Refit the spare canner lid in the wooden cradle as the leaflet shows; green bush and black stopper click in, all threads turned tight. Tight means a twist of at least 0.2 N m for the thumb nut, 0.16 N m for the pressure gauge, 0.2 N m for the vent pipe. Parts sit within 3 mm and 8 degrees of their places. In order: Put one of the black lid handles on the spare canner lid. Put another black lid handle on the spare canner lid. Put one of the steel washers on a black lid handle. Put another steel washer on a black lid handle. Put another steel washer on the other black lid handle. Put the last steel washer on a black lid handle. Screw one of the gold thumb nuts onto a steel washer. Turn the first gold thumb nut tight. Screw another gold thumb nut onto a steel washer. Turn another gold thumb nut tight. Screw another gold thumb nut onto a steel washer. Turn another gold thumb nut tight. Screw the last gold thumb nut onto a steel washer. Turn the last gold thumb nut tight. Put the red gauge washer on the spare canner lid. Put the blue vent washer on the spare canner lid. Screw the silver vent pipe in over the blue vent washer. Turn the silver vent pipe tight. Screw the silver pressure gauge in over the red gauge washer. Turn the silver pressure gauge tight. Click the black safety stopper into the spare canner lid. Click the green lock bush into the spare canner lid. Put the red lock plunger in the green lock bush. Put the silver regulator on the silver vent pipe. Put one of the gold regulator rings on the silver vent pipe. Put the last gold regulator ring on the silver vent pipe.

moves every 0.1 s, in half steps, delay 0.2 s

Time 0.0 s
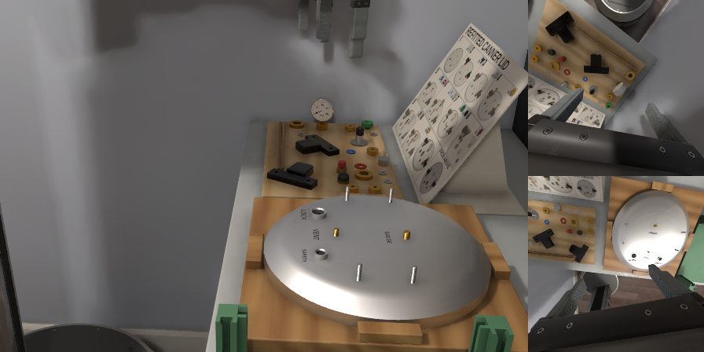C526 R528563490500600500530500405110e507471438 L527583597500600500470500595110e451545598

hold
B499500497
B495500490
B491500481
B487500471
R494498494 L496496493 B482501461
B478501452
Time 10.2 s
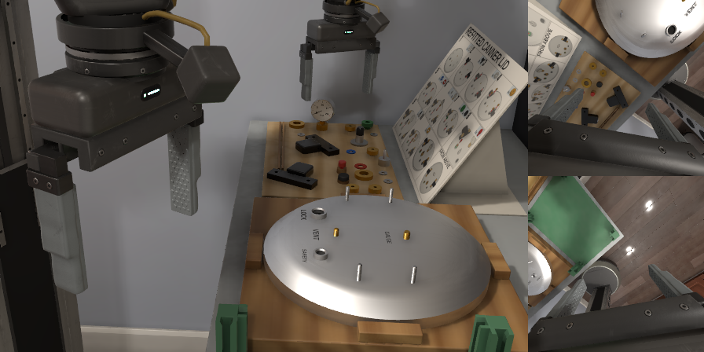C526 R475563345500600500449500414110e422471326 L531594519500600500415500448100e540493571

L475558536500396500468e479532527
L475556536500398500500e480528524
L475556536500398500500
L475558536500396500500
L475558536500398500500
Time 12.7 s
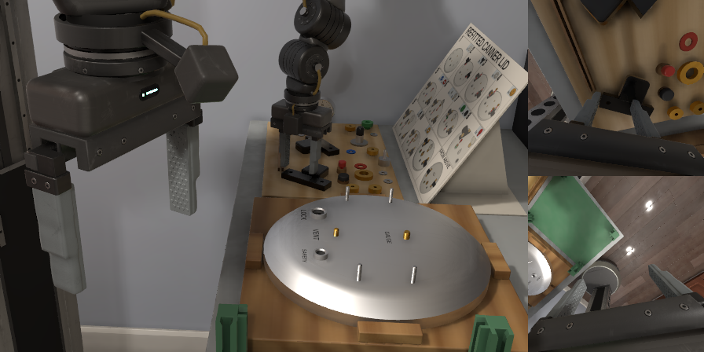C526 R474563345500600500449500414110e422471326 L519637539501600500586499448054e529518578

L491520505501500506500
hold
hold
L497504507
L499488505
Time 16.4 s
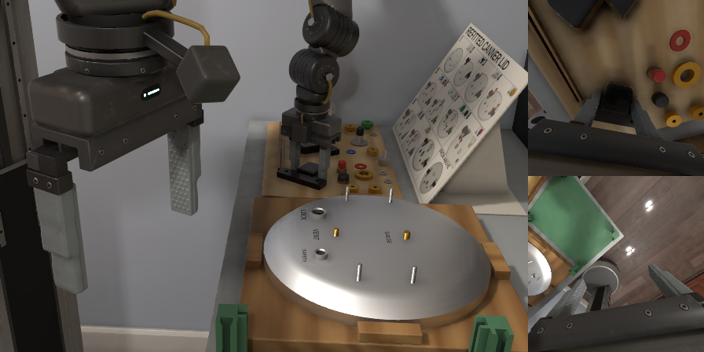C526 R475563345500600500449500414110e422471326 L523641539500600500582500442054e529520575

hold
hold
hold
hold
hold
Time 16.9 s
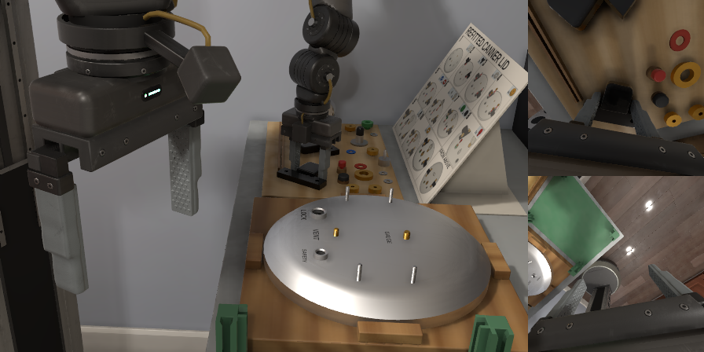C526 R475563345500600500449500414110e422471326 L524641539500600500582500442054e529520575

hold
L500496500
L498492501500502500481
hold
L500496500
hold
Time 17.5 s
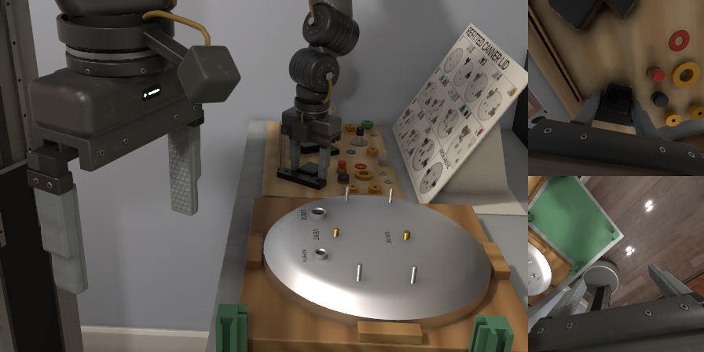C526 R475563345500600500449500414110e422471326 L523640539500600500581500442048e529519576

hold
L500500500
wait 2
L500486500500502500500
L499472498500508500500
L503454489500522500500
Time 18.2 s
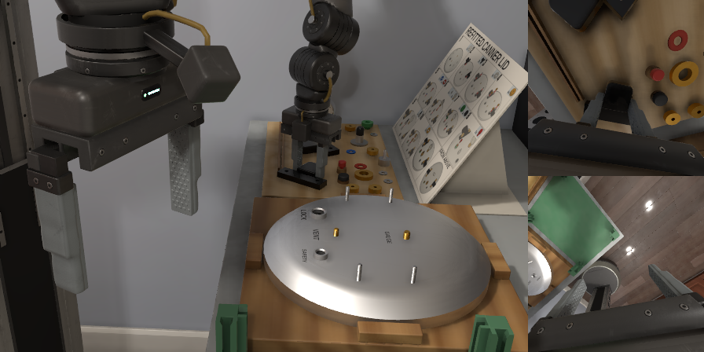C526 R475563345500600500449500414110e422471326 L523640539500600500581500441043e529519576

L504446472501536502500
L510446440501550502500
L516450411500562500500
L520454383500574500500
L524456371500580500500e556494389
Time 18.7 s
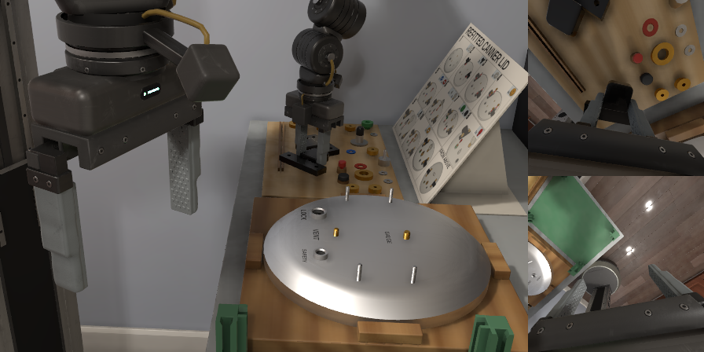C526 R475563346500600500449500414110e422471326 L525627528500600500556500417043e534513572

L525456363502584499500e558488371
L525454363500584500500
L525454363500584500500
L523456364500582500500
L523458364500584500500
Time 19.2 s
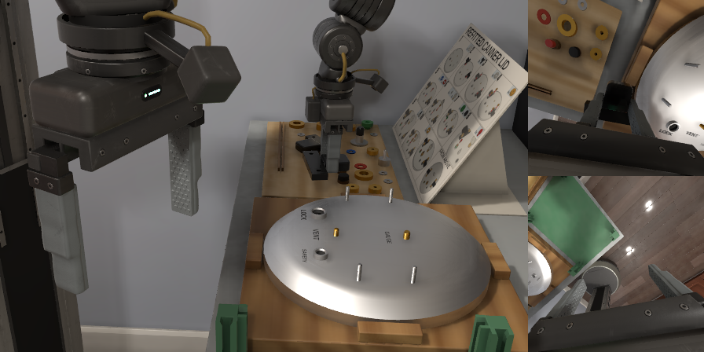C526 R475563345500600500449500414110e422472326 L531616495500600500488500401043e546510543

L525460363500584500500e512464362
L525462361500584500500
L524466359500584500500
L524472359500584500500
L524478359500584500500
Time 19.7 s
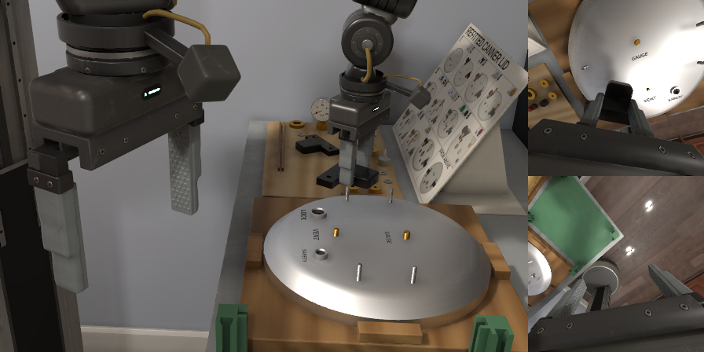C526 R475563345500600500449500414110e422471326 L537607461500600501425500433043e548502510

L525488363500582500500
L522500374497576499500
L518514395497564499500
L514524423499548498500
L507528458499526498500
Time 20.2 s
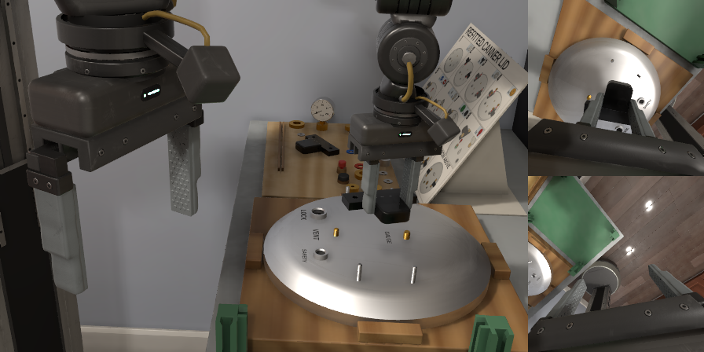C526 R475563345500600500449500414110e422471326 L542605431499600501401499489043e536500478

L505524485
L502516499
hold
L501500502500500500500
hold
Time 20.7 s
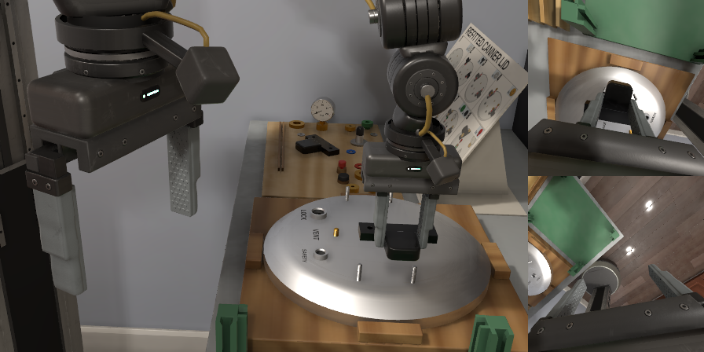C526 R475563345500600500449500414110e422471326 L543610423500600500400500505043e530504471

hold
hold
hold
L493506492
L487514482
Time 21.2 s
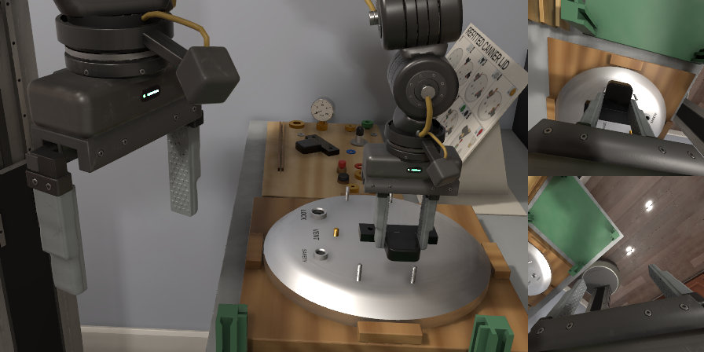C526 R475563345500600500449500414110e422472326 L543610423500600500400500505043e530504471

L483522475
L484526477
L489526486
L496522493
L499514498
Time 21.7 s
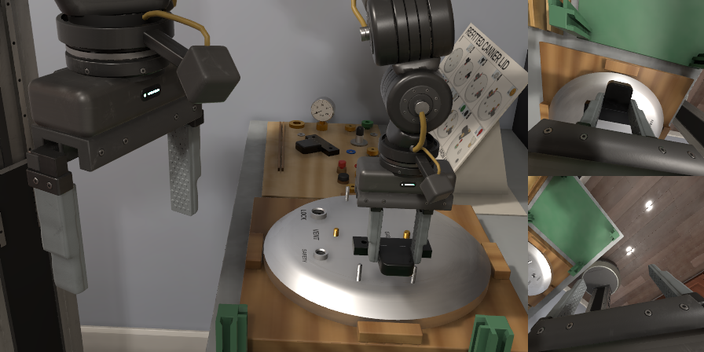C526 R475563345500600500449500414110e422472326 L540615419500600501400500505043e524509466

L501506502
hold
hold
hold
L500502500
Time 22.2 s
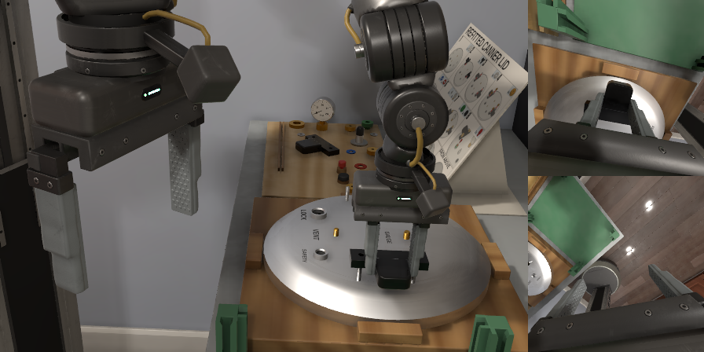C526 R475563345500600500449500414110e422471326 L540617419500600500400500505043e523511466

L500506500500502500500
L498510501
L498510501
L500508500e494516501
L500508500e491518501
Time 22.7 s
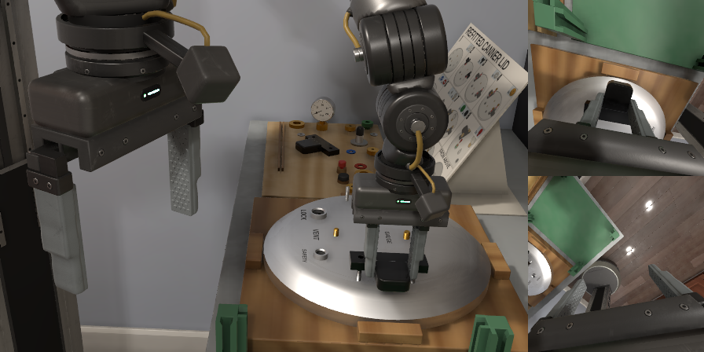C526 R475563345500600500449500414110e422472326 L540619419500600500400500506043e522512465

L500510500e488518500
L500510500
L500510500
L500510500
L500510500
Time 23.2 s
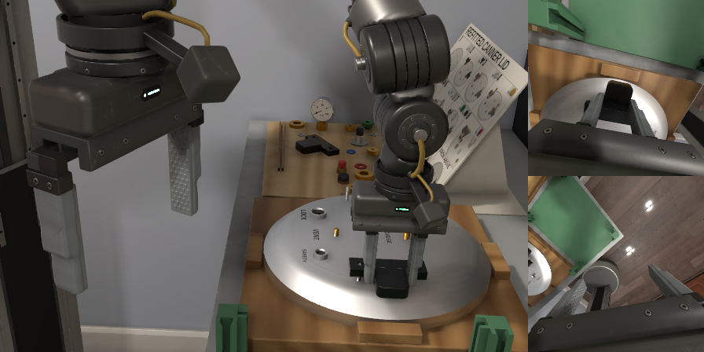C526 R475563345500600500449500414110e422472326 L540621418500600500400500506043e519516465

L500510500
L500510500
L498510501
L500508500
hold
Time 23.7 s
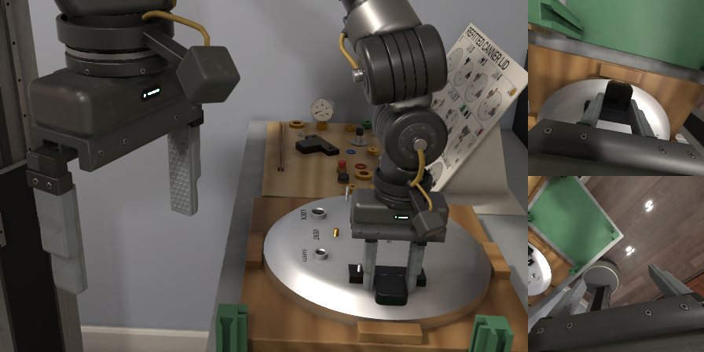C526 R475563345500600500449500414110e422472326 L540624418500600500400500506043e517519464

hold
hold
L500502500498500501510
L500502500498500501509
hold
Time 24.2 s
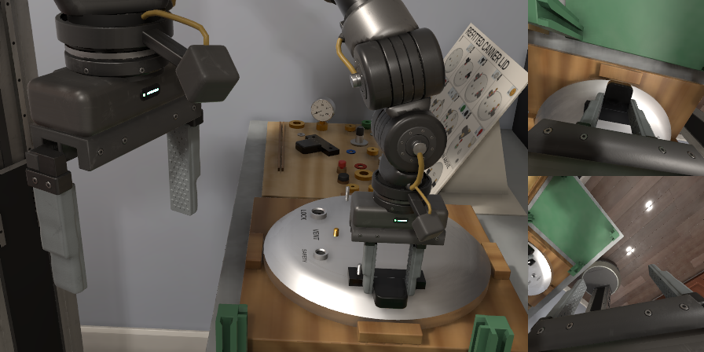C526 R475563345500600500449500414110e422471326 L540624418500600500400500506043e516519463

hold
L498496501
L498486501
L501474502
L500460504
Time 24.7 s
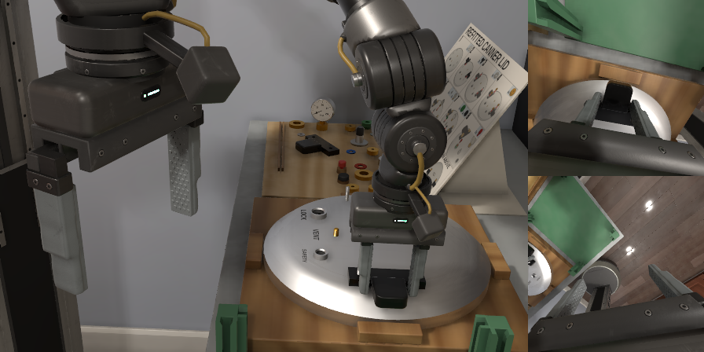C526 R475563345500600500449500414110e422472326 L540624418500600500400500506052e518518464

L500450516
L496462540
L495480569500500500503
L491498601
L490506626
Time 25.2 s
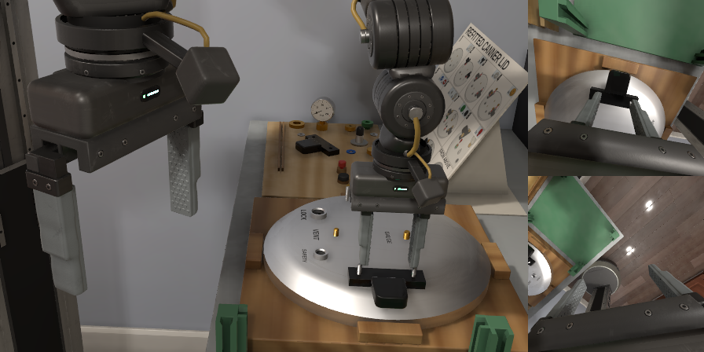C526 R475563345500600500449500414110e422472326 L539615428500600500400500506055e531510475

L488510638
L487510641501500502500
L485512645
L485512645501496502500
L486512647501474502500
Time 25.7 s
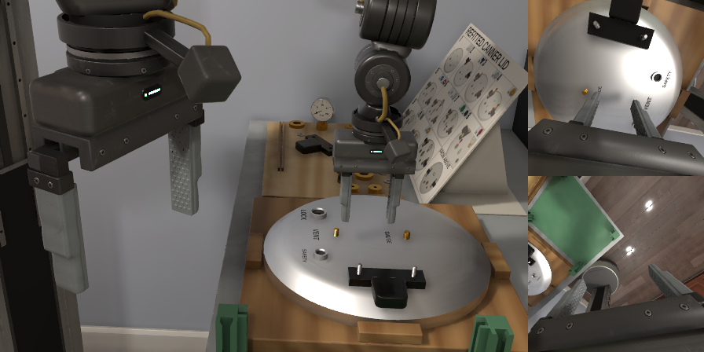C526 R475563345500600500449500414110e422472326 L537618462500600500400500506055e545508505

L488512645501450502500
L488512645500430500500
L488512645500420500500
L486512647500414500500
L487510644500414500500
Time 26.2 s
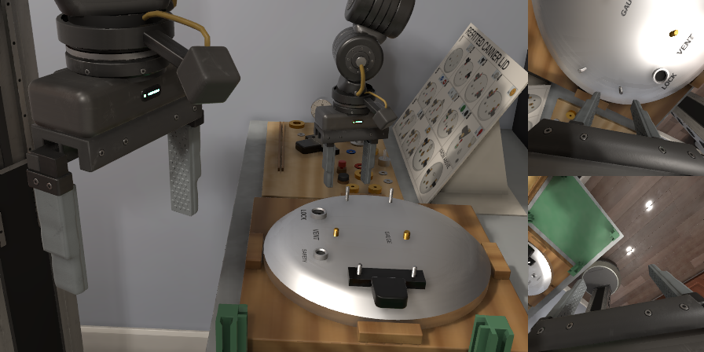C526 R475563345500600500449500414110e422472326 L534620495500600500407500464055e547510540

L487510644501414502500
L487510644501416502500
L487512644500414500500e444478620
L487512644500414500500
L487512644500414500500
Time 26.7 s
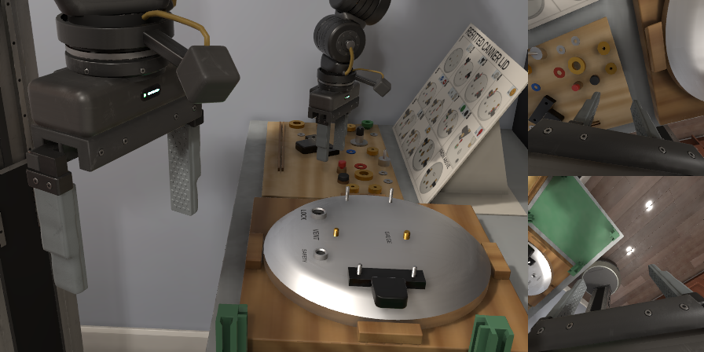C526 R475563345500600500449500414110e422472326 L531623531500600500457500410055e535508574

L488510645500416500500
L488512638500420500500
L490516623500426500500
L492524598502440499500
L494530571502456499500
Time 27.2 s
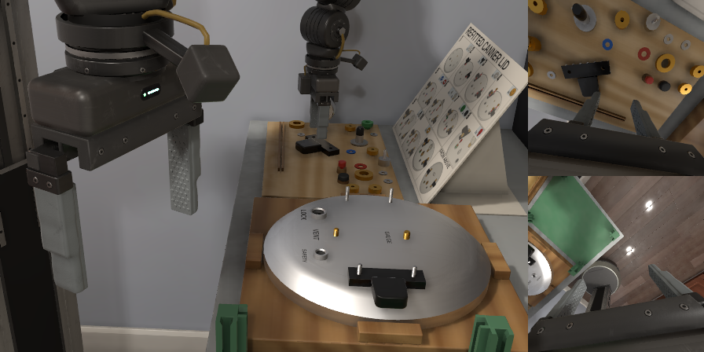C526 R475563346500600500449500414110e422472326 L528627568499600500532500405055e521502594

L497528537500478500500
L499524514500492500500
hold
hold
hold
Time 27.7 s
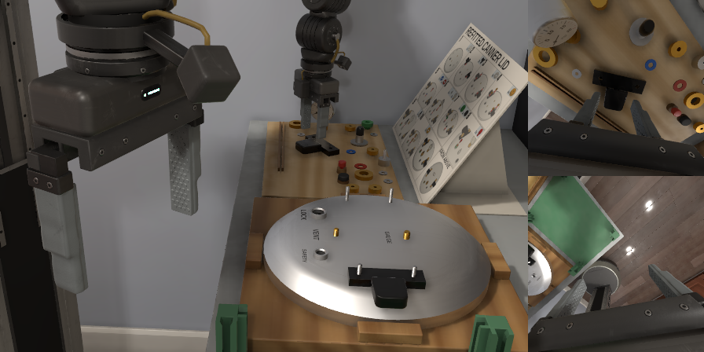C526 R475563345500600500449500414110e422472326 L528632575500600500545500411055e519504595

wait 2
L497516499
L496530498
L496534498
L499526498e510518482
L498522501
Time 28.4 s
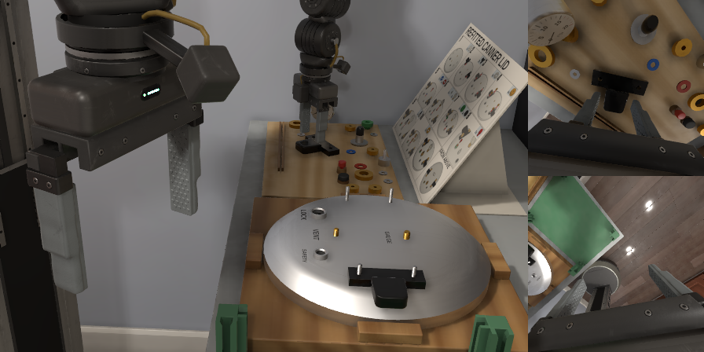C526 R475563345500600500449500414110e422472326 L528636574500600500545500411055e520507593

L500518500
hold
hold
hold
L502500499500500500480
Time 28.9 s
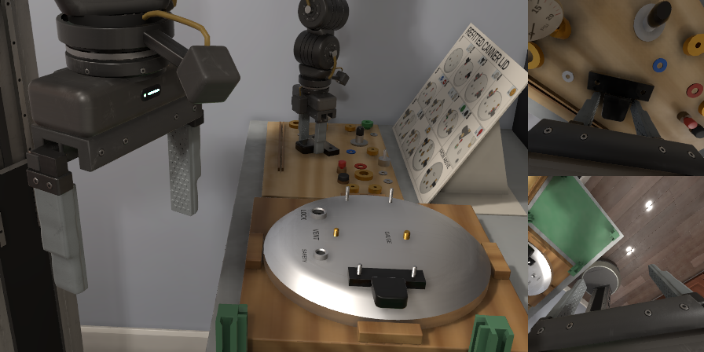C526 R475563345500600500449500414110e422471326 L527640574500600500545500411055e521510591

hold
hold
hold
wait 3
L498500501499500498490
hold
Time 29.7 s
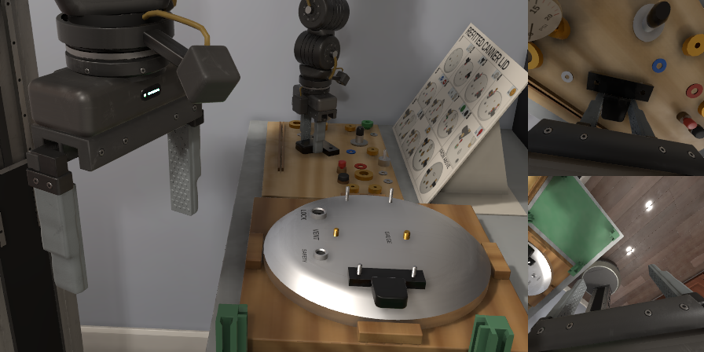C526 R475563345500600500449500414110e422471326 L528640574500600500545500411042e521510590

hold
L500500500
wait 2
L500486500500502500500
L501474497500508500500
L503462486500522500500
L506458468501536502500
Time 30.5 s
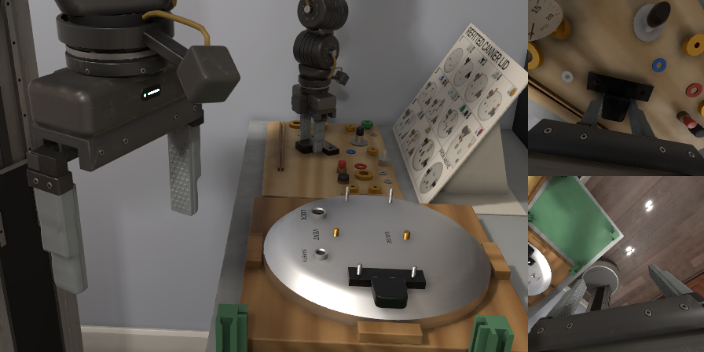C526 R475563345500600500449500414110e422471326 L527639574500600500544500410042e521508592

L513456441501550502500
L518458414500564500500
L523456392500576500500
L527456378500586500500e549496447
L528454373500590500500
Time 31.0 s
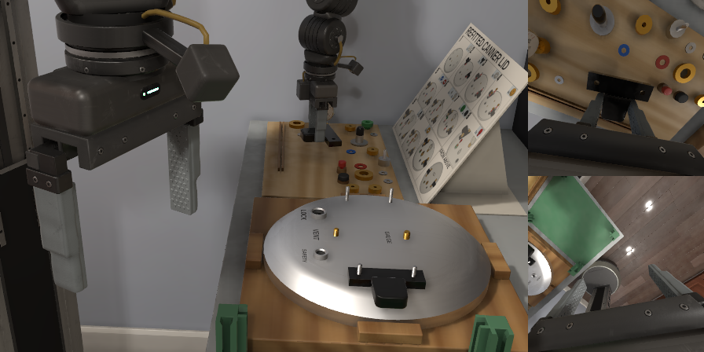C526 R475563345500600500449500414110e422471326 L530629561500600500505500400042e525504590

L528454373500590500500
L527454371501590502500
L529454370501592502500
L529454370500592500500
L527454371500590500500e553482391
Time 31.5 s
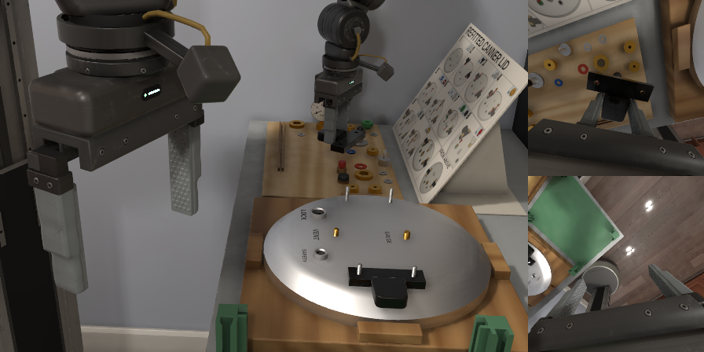C526 R475563345500600500449500414110e422471326 L537617530500600500434500425042e538503571

L524456378500584500500e547474389
L523464388500578500500
L519480409500564500500
L516498430500548500500
L508512460498526501500
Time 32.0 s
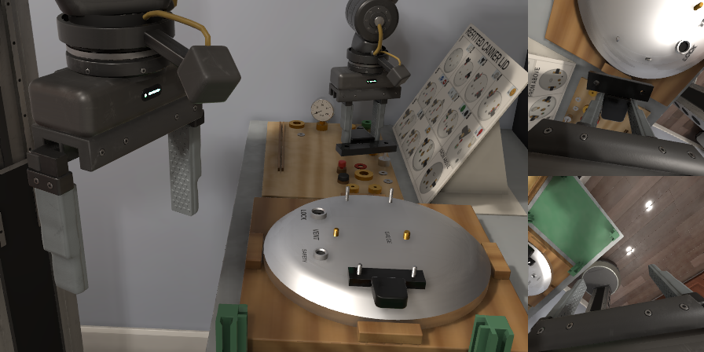C526 R475563345500600500449500414110e422471326 L543607500500600500401500489042e549498545

L503518482
L499514498
hold
hold
L500500500
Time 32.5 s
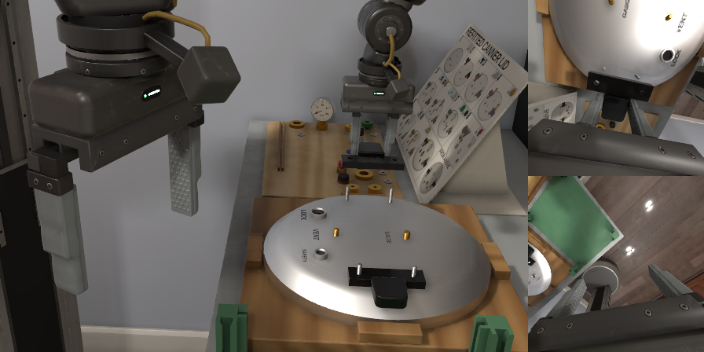C526 R475563345500600500449500414110e422471326 L545610492499600500400499505042e549500539

hold
hold
hold
L499514491
L497528480
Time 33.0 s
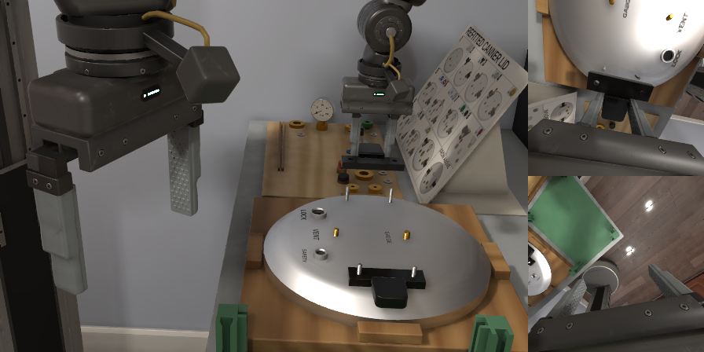C526 R475563345500600500449500414110e422471326 L545610492500600500400500505042e549500539

L497536480502502499500
L500532488
L501522497
L500508500
hold
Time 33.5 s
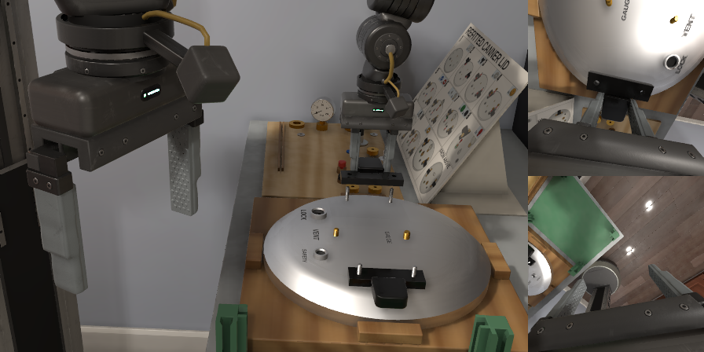C526 R475563345500600500449500414110e422471326 L544617489500600501400500506042e548506534

hold
hold
L499502498
L499506498
L498508501
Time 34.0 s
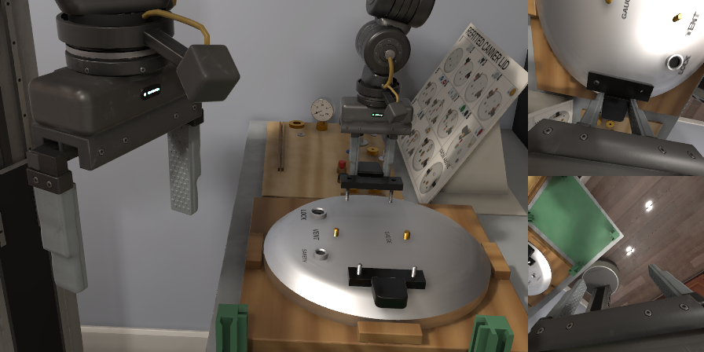C526 R475563345500600500449500414110e422471326 L544617489500600500400500506042e548506534

L498510501
L498512501
L500512500
L502510499
L500508500
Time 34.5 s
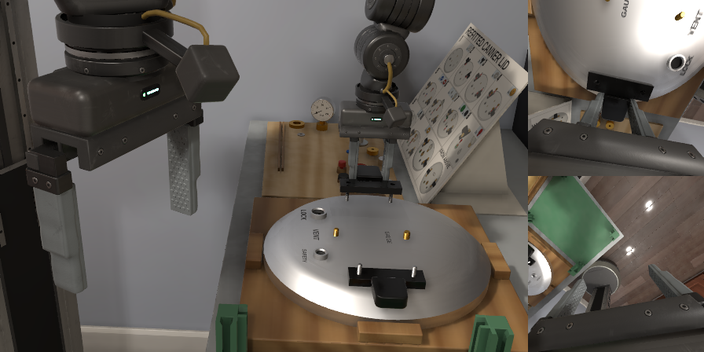C526 R475563345500600500449500414110e422471326 L544620489500600500400500506042e548508533

L500508500
L500510500
L500510500
L500510500
L500510500
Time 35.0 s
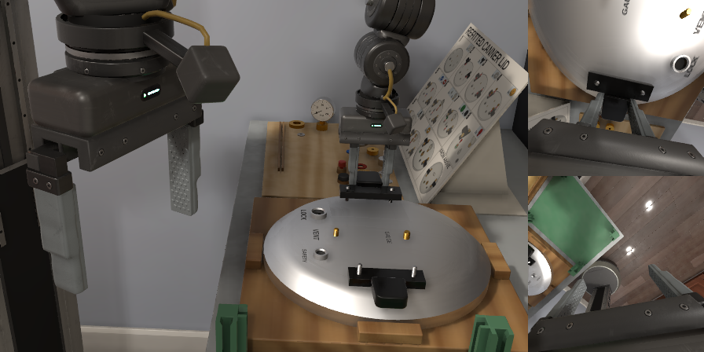C526 R475563345500600500449500414110e422471326 L544622489500600500400500506042e547509533

L500510500
L500508500
hold
hold
hold
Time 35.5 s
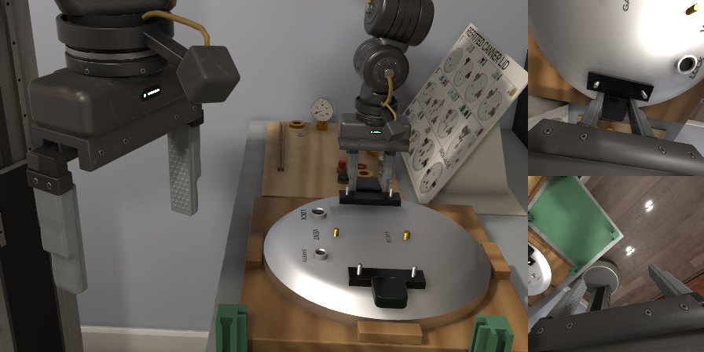C526 R475563345500600500449500414110e422471326 L544624489500600500400500506042e547511532

hold
L500500500498498501510
L500500500498498501509
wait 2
L498494501
L498482501
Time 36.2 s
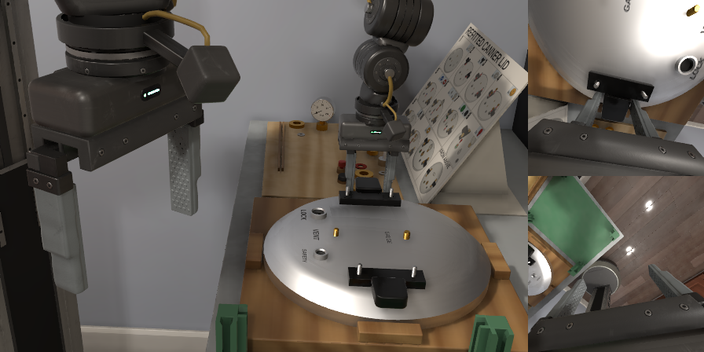C526 R475563345500600500449500414110e422471326 L544624489500600499400500505051e547511533

L499466503
L501452506
L504456521
L509474546
L514494578501500502478
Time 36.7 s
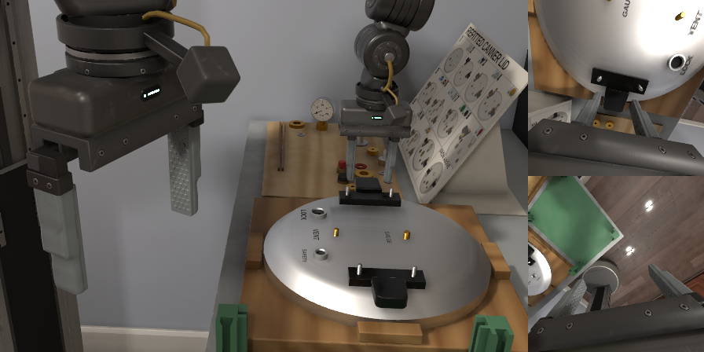C526 R475563345500600500449500414110e422471326 L545616491500600499400500505051e548505537

L521506604e488484580
L524512624e481486591
L525516634e470492605
L524518640e458500612
L525516642
